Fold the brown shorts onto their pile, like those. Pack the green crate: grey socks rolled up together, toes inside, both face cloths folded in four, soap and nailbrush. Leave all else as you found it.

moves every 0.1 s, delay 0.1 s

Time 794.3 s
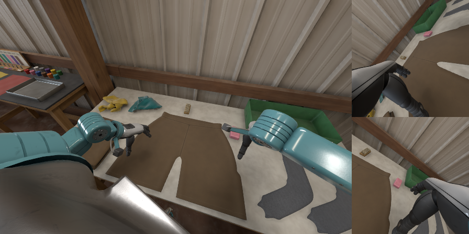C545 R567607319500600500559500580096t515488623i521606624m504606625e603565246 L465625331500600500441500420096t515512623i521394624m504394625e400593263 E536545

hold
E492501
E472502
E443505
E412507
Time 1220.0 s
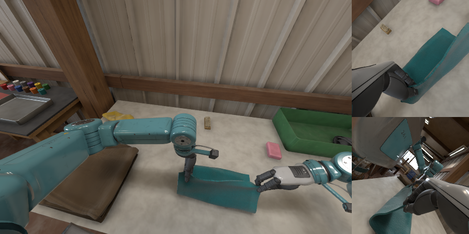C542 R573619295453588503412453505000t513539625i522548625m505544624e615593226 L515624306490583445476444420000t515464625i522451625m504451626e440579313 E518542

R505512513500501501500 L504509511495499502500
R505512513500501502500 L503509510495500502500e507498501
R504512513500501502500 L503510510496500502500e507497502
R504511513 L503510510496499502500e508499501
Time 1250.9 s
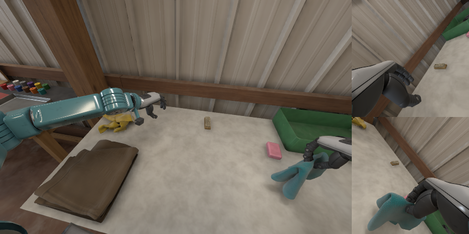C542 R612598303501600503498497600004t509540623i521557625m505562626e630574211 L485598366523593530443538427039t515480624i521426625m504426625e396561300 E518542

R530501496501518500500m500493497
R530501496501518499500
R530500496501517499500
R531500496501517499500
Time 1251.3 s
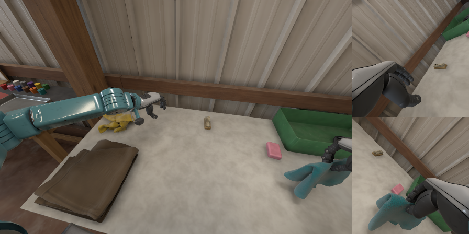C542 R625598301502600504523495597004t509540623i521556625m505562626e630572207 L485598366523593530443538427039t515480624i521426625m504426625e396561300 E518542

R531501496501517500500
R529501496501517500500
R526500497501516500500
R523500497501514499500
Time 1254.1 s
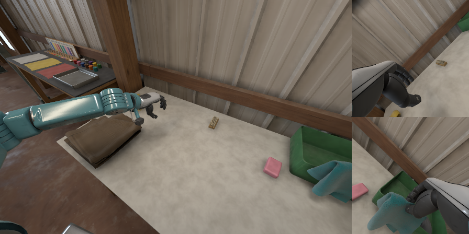C542 R642599299503600506554493584004t509540623i521557625m505562626e630571205 L485598366522593530443537427039t515480624i521426625m504426625e395561300 E518542

hold
hold
hold
hold
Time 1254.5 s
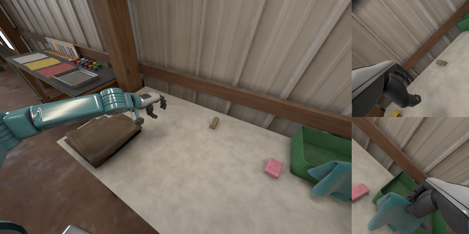C542 R642599299504600506554493584004t509540623i521557625m505562626e631571205 L485598366523593530443537427039t515480624i521426625m504426625e395561300 E518542

hold
hold
hold
hold
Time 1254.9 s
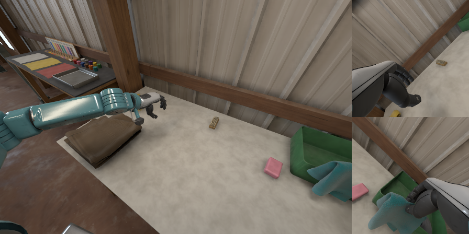C542 R642599299504600506554493584004t509540623i521557625m505562626e631571205 L485598366523593530443538427039t515480624i521426625m504426625e396561300 E518542

E496500
E479499
E450498
E416497
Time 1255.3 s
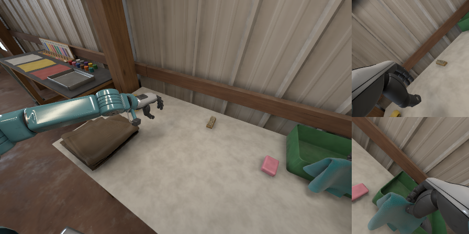C542 R636599310503600506547493588004t509540623i521557625m505562626e632571215 L475598364520593532449537423039t515480624i521426625m504426625e390561291 E513542

E387496
E367496
E360495
E367496
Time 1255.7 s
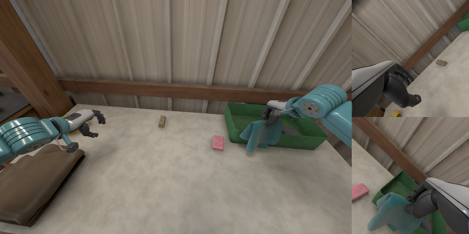C541 R577599366500600507496493600004t509540623i521557625m505562626e621572282 L410599331501593537495537407039t515480624i521426625m504426625e374562225 E483541

E387496
E417497
hold
hold
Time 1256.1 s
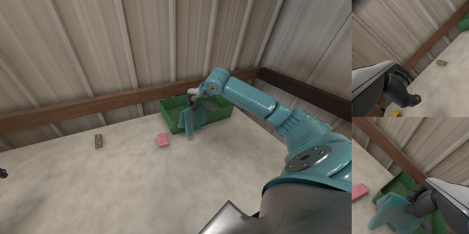C540 R516600383497600506457493590004t509540623i521557625m505562626e590572325 L377599284486593535533537413039t515480624i521426625m504426625e386562173 E459540

hold
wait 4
R500499500
L500499500
R500499500e500503502 Le498504500
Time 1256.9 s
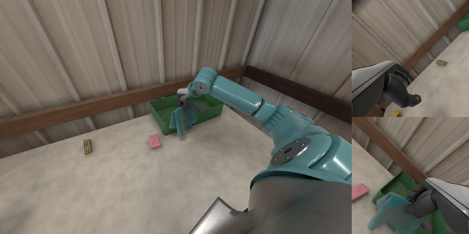C540 R512599384497600506454493589004t509540623i521557625m505562626e587572327 L376599281485593534535537414039t515480624i521426625m504426625e388562171 E458540

R500499500e500507504 L500499500e497507500
Re500509505 Le496510500
Re499509506 L500498500e496510500
Re499511506 Le495512500
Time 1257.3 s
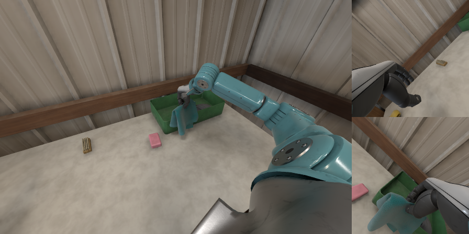C540 R513594382497600506454493589004t509540623i521557625m505562626e589570327 L377594280485593534535537414039t515480624i521426625m504426625e388560169 E458540

Re499511507 Le495513501
Re498511507 Le495513501
R500500500e498511506 L500500500e496512501
Re498510505 Le496510501
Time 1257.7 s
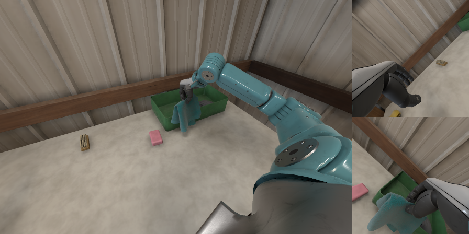C540 R515585380497600506454493589004t509540623i521557625m505562626e590566327 L379585277485593535535538414039t515480624i521426625m504426625e388557167 E458540

Re498508504 L500500500e497509501
R500501500e499506503 L500501500e498507501
Re499503502
hold
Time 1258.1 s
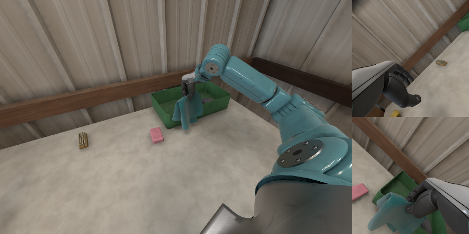C540 R517581378497600506454493589004t509540623i521557625m505562626e591564327 L381580276485593534535537414039t515480624i521426625m504426625e389555166 E458540

hold
hold
hold
hold
hold
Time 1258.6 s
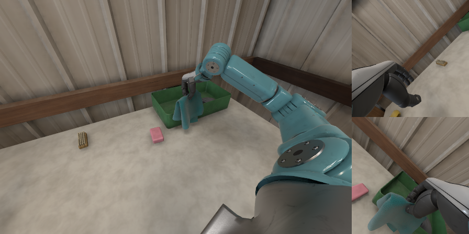C540 R517580378497600506454493589004t509540623i521557625m505562626e591564327 L381580276485593535535538414039t515480624i521426625m504426625e389555166 E458540

hold
R499501502
R498502504
R497504507
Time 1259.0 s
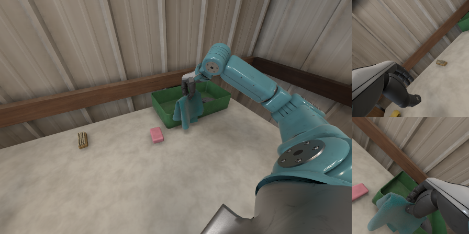C540 R517581379497600506455493589004t509540623i521557625m505562626e590564328 L381580276485593535535538414039t515480624i521426625m504426625e389555166 E458540

R495506510501501500500
R494507514
R493508516
R493508517500501501500
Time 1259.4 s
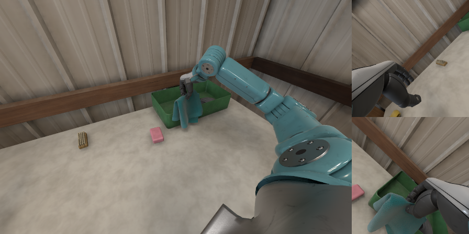C540 R514584384497600507455493589004t509540623i521557625m505562626e586567329 L381580276485593534535537414039t515480624i521426625m504426625e389555166 E458540

R493509516501501500500
R493509516501501500500
R493509516
R494511515501501501500
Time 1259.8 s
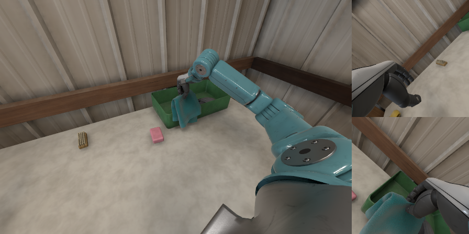C540 R511587391496600507456492590004t509540623i521557625m505562626e581570331 L381580276485593534535538414039t515480624i521426625m504426625e389555166 E458540

R494512514
R494514513502501501500
R495514513
R495515512502500501500
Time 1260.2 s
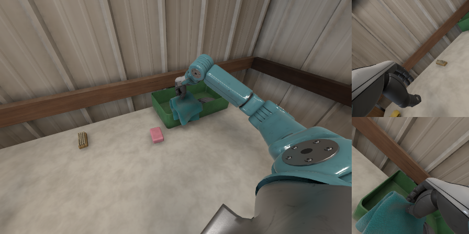C540 R509593397496600509458490590004t509540623i521557625m505562626e577573331 L381580276485593535535538414039t515480624i521426625m504426625e389555166 E458540

R494514512
R494515512502500501500
R495515512
R495516511502500500500
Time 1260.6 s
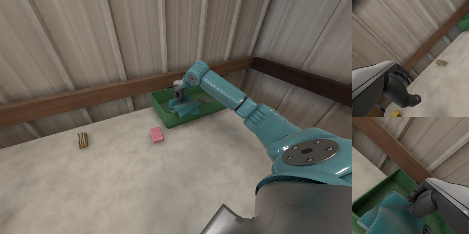C540 R507599402494599511458488590004t509540623i521557625m505562626e574576331 L381580276485593534535537414039t515480624i521426625m504426625e389555166 E458540

R495515511502500501500
R495515511502500501500
R495515511
R495515512502500500500
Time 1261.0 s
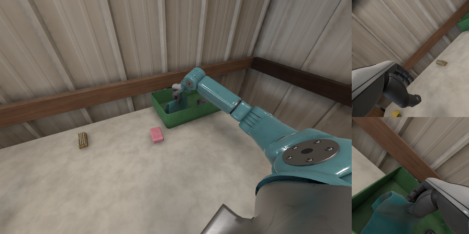C540 R504606407494599513458486589004t509540623i521557625m505562626e570578331 L381580276485593534535537414039t515480624i521426625m504426625e389555166 E458540

R495515512502500501500
R495515512502500501500
R495514512
R494513513501500501500
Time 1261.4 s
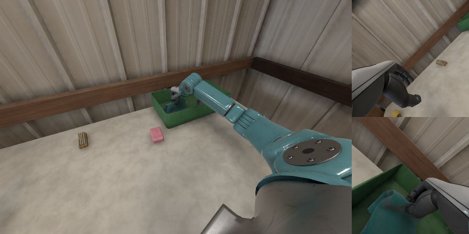C540 R502612412493599515458483589004t509540623i521557625m505562626e566580331 L381580276485593534535537414039t515480624i521426625m504426625e389555166 E458540

R493511514
R492510515502500500500
R492508516
R493507515
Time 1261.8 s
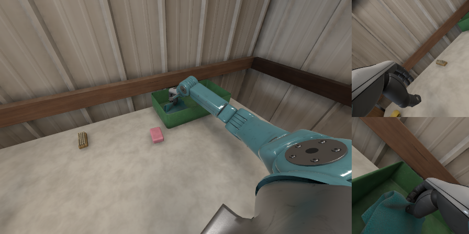C540 R499616418492598517458482589004t509541623i521557625m505562626e558580333 L381580276485593534535537414039t515480624i521426625m504426625e389555166 E458540

R494506513
R496504509
R498502505
R499501502
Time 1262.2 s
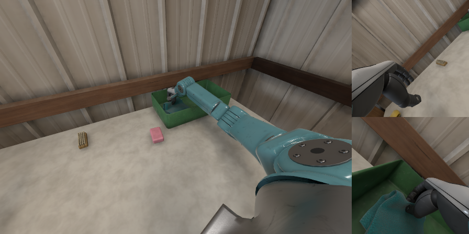C540 R497618422492598517458482589004t509541623i521557625m505562626e553579334 L381580276485593534535538414039t515480624i521426625m504426625e389555166 E458540

hold
hold
hold
R501498499
R502494497
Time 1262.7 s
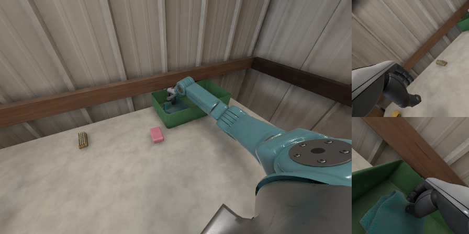C540 R497618422492598517458482589004t509541623i521557625m505562626e553579334 L381580276485593535535537414039t515480624i521426625m504426625e389555166 E458540

R503488493500500501500
R505483490
R506479488 L500500500
R507476486
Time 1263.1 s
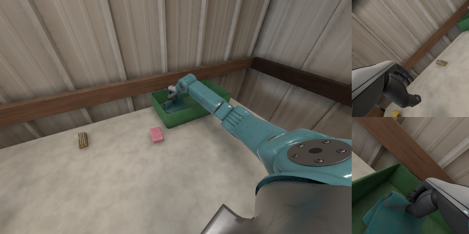C540 R499611419492598517458481589004t509541623i521557625m505562626e559579333 L381580276485593535535538414039t515480624i521426625m504426625e389555166 E458540

R507474485
R507474485500500500500
R507474486
R506473487501499501500
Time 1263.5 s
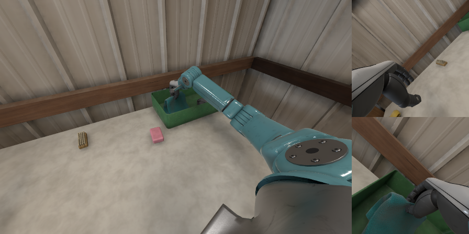C540 R502600412492598517458481589004t509541623i521557625m505562626e566577333 L381580276485593535535538414039t515480624i521426625m504426625e389555166 E458540

R506472488
R505472489501498501500
R504472490501498501500
R504471491501498500500e510487503
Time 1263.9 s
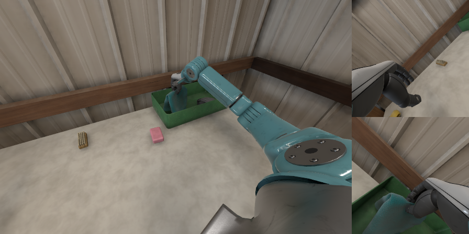C540 R504589408490598519456478587004t509541623i521557625m505562626e571574333 L381580276485593535535537414039t515480624i521426625m504426625e389555166 E458540

R504470491501497501500e509487503
R504471492501497501500
R504471491502497501500
R504471490502497501500
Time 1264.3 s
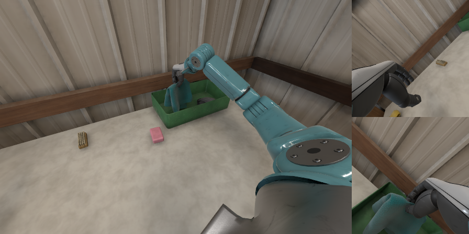C540 R506576404488597521453476585004t509541623i521557625m505562626e574569334 L381580276485593535535538414039t515480624i521426625m504426625e389555166 E458540

R504473488501496501500
R503474486501495500500
R502479481501492500500
R501483476500490500500
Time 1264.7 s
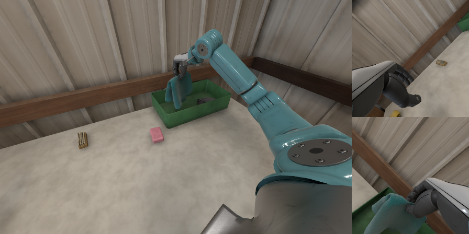C540 R507565398486597522447474580004t510541623i521557625m505562626e577565334 L381580276485593535535537414039t515480624i521426625m504426625e389555166 E458540

R500489473500489500500
R499494471500488500500
R498497470500487500500
R498498470499487500500
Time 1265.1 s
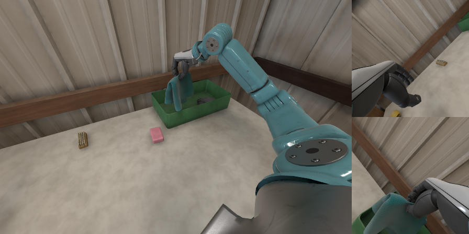C540 R506562386482597519434474570004t511541623i521557625m505562626e583564332 L381580276485593535535537414039t515480624i521426625m504426625e389555166 E458540

R498498470499486500500
R497499471499486500500
R497499471499487500500
R497500470499487500500
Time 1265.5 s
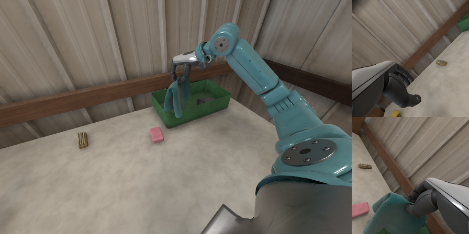C540 R505562373479597515421475556004t511540623i521558625m504561626e588563329 L381580276485593535535537414039t515480624i521426625m504426625e389555166 E458540

R497502470500486499500
R496504471500486499500
R494507472499487498500
R493510473499487498500
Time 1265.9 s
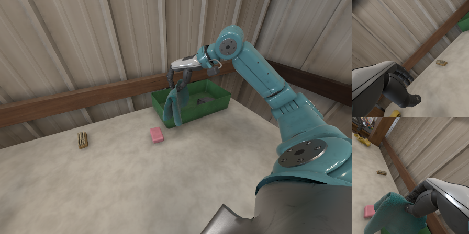C540 R503563361479597510411476540004t512540623i521558625m504561625e590564328 L381580276485593535535538414039t515480624i521426625m504426625e388555166 E458540

R493513474499486498500
R492514475499486498500
R491514475499487498500
R491514475499487498500
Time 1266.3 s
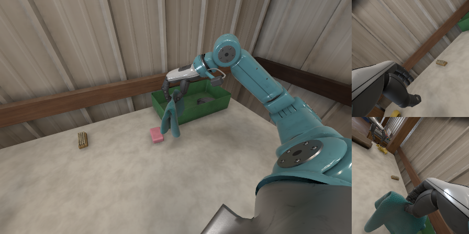C540 R501568351480598506405479524004t513540623i521558625m504561625e590566327 L381580276485593534535537414039t515480624i521426625m504426625e388555166 E458540

R492515475500487498500
R492515475500486498500
R491515476499487497500
R490515476499487497500
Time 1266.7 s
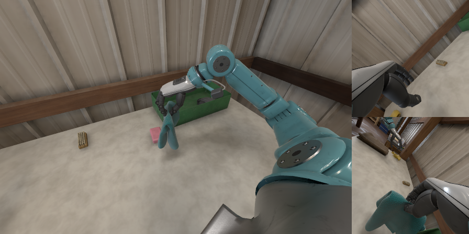C540 R497575339483599502402483503004t514540623i521558625m504560625e588570327 L381580276485593534535537414039t515480624i521426625m504426625e388555166 E458540

R489516477500487498500
R488516478500487498500
R485517481500488497500
R483518483500488497500
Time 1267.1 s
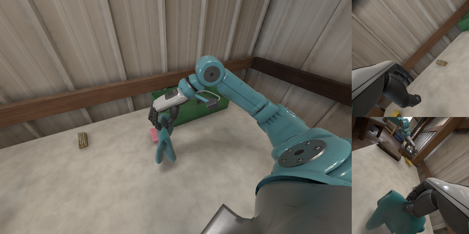C540 R491582330487599499402487485004t515540623i521558625m504560625e582574328 L381580276485593534535537414039t515480624i521426625m504426625e388555166 E458540

R482519485501488497500
R481519486501489497500
R480519487501490497500
R479519487501490497500
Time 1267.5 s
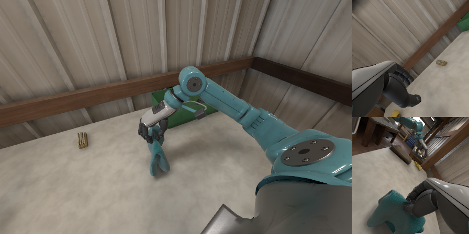C540 R484590324491600498405491469004t515540624i521558625m504560625e571580330 L381580276485593534535537414039t515480624i521426625m504426625e389555166 E458540

R479519488501492497500
R478518488501494497500
R477516488501496498500
R476515488501497498500
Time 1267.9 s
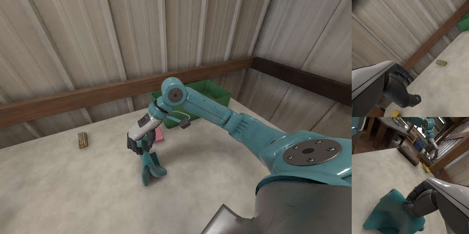C540 R475598319496600499408496460004t515540624i521558625m504560625e560584330 L381580276485593534535537414039t515480624i521426625m504426625e389555166 E458540

R477516489501498498500
R477516489501498498500
R476515489
R476515489500499499500
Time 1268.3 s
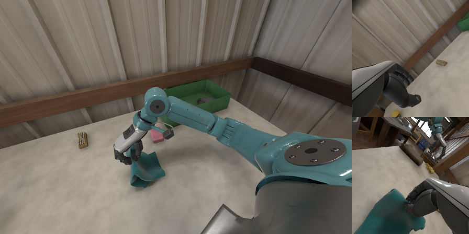C540 R466604314499600500409499458004t516540624i521558625m504559625e552587329 L381580276485593534535537414039t515480624i521426625m504426625e389555166 E458540

R477516489
R477516488
R476516488
R476515489
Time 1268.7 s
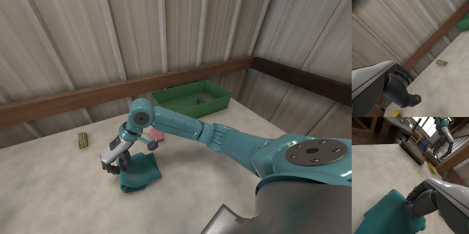C540 R455611309500600500410500457004t516540624i521558625m504560625e541591325 L381580276485593534535537414039t515480624i521426625m504426625e389555166 E458540

R476514489
R476513489
R478511489
R481509491
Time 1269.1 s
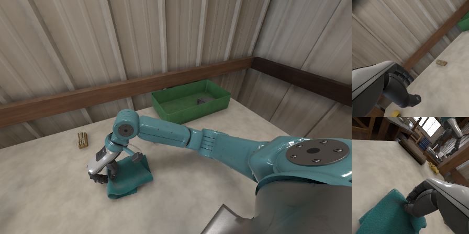C540 R445617304500600500410500457004t516540624i521558625m504560625e533593322 L381580276485593534535537414039t515480624i521426625m504426625e389555166 E458540

R486506493
R491503496
R496501498
hold
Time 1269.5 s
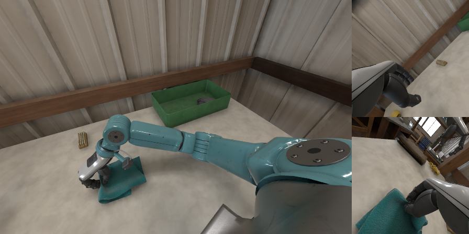C540 R441619302500600500410499457004t515540624i521558625m504560625e529593320 L381580276485593534535537414039t515480624i521426625m504426625e389555166 E458540

hold
E502501
E518505
E545511
E569517
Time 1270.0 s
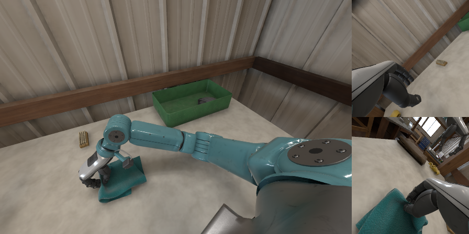C541 R444618305499600500408499461004t515540624i521558625m504560625e532593319 L383580280487593535531537413039t515480624i521426625m504426625e386555170 E460541

E575519
E557514
hold
hold
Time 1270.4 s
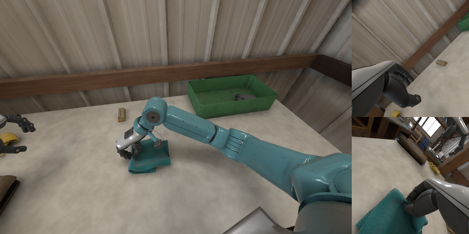C545 R467617319499600500401499488004t515540624i521558625m504560625e557592308 L402578313497593537506537407039t515480624i521426625m504426625e375553206 E476545

hold
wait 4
Rt501514494i500490496m500496498
Rt500504498i500496498m500499499
Rt500494500i500502500m500502500
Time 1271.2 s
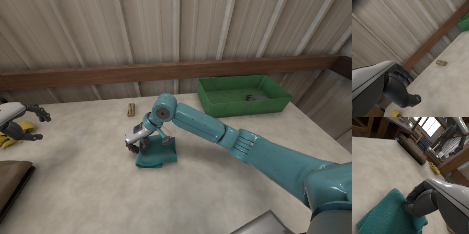C545 R470617320499600500400499491005t516539624i521558625m504560625e559591307 L404578316498593537503538407039t515480624i521426625m504426625e374553210 E478545

Rt500492501i500504501m500502501
Rt500493501m500502501
Rt500495501i500502500
Rt500495500i500505500m500504500
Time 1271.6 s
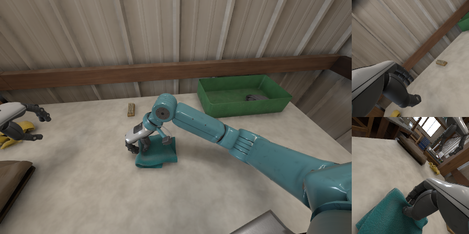C545 R470617320499600500400499491016t515531624i521562626m504562626e559591307 L404578316498593537503538407039t515480624i521426625m504426625e374553210 E478545

Ri500504500
Ri500503500
hold
hold
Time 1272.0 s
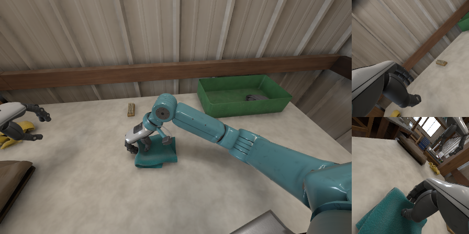C545 R470617320499600500400499491024t515527624i521566626m504566626e559591307 L404578316498593537503538407039t515480624i521426625m504426625e374553210 E478545

Rm500501500
Rt500496500i500504500m500504500
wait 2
Rt500499500i500500499
Rt500495500i500504500m500505500
hold
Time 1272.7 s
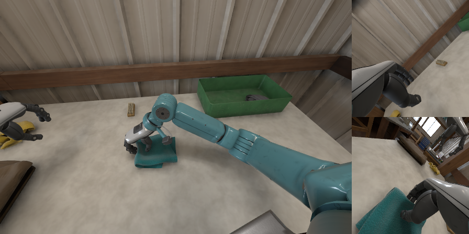C545 R470617320499600500400499491031t515524624i521570625m504570626e559591307 L404578316498593537503538407039t515480624i521426625m504426625e374553210 E478545

hold
Rt500499500i500501500m500500499
Rt500497500i500504500m500503500
Rm500503500
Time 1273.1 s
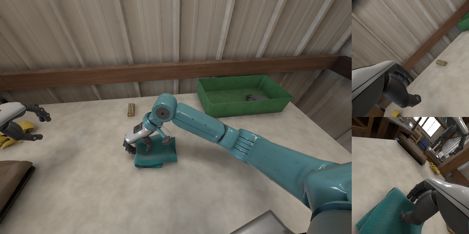C545 R470617320499600500400499491041t515519624i521575626m504575625e559591307 L404578316498593537503538407039t515480624i521426625m504426625e374553210 E478545

hold
Ri500500499
R500498500t500496500i500503500m500503500
R500495500m500503500
R499489501
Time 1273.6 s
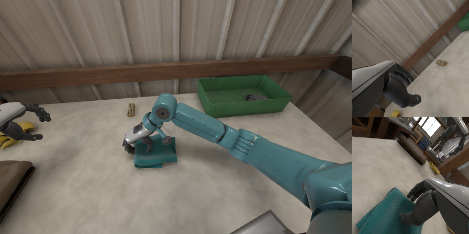C545 R470616320499600500400499491048t515515624i521579625m504579625e559591307 L404578316498593537503537407039t515480624i521426625m504426625e374553210 E478545

R499484501
R502479501
R506477501
R514481502
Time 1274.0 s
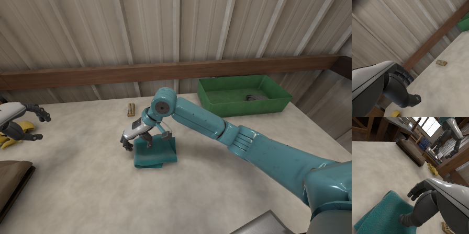C545 R470609321499600500400499491052t515513624i521580626m504580625e558588309 L404578316498593537503538407039t515480624i521426625m504426625e374553210 E478545

R521487502
R525492503
R526493503
R526494504
